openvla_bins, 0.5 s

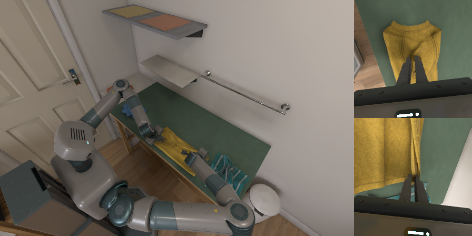R 190 269 1069, 41 18 89, 52 -85 -7, 9. L -105 163 1162, 29 36 89, 59 -80 12, 12. Base. Camera 995, 2 -68 -73

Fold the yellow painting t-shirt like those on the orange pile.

127 126 126 128 127 128 50 127 128 126 128 128 128 51 128 128 128
